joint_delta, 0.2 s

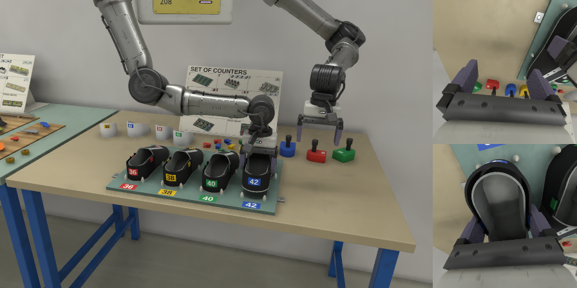R joints 26 -11 -69 68 21 -87 96, 349 159 84, 0 1 -100, -48 -88 -1, 79. L joints 23 56 -52 110 52 -81 16, 390 321 175, 0 0 -100, -48 -87 0, 94. Torso joints 542. Base. Camera 1185 -203 538, -89 24 -39, 26 97 2

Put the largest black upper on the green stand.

R500494502483501504499490 B500500500
